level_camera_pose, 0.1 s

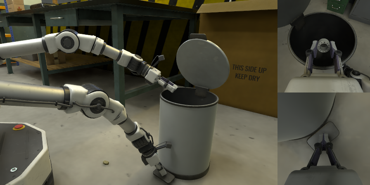R 115 645 744, 50 87 7, 14 -1 -99, 0. L 161 269 882, 83 50 -26, -29 0 -96, 35. Camera 679, 0 32 95, 100 0 0
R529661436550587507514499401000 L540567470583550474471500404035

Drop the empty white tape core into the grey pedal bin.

R529662436550587507514499401001 L540568471583550474471500404000
